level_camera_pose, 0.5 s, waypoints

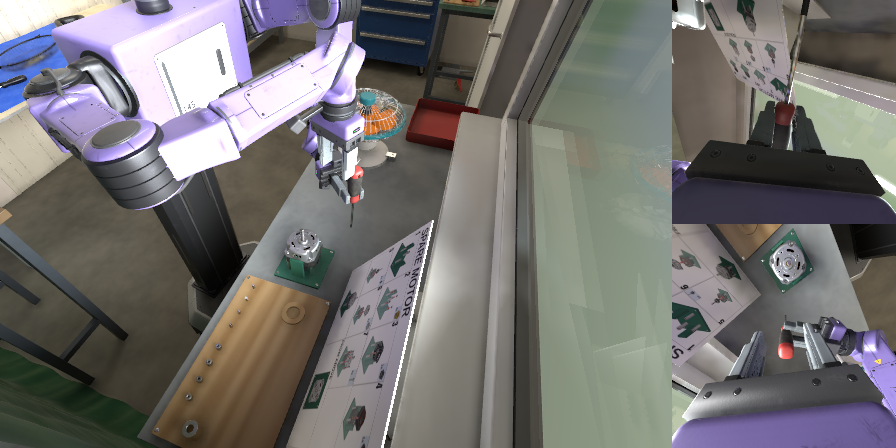R 6 461 555, 0 100 0, -71 0 70, 54. L 46 585 594, 43 6 -90, 90 0 44, 27. Base. Camera 755, 1 76 65, 100 -1 0
R501615389500600500429500570054 L512646398543506410590500544027 B500500500

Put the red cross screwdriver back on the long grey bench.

R477615369500600500429500570054 L515647400546523414588500547000
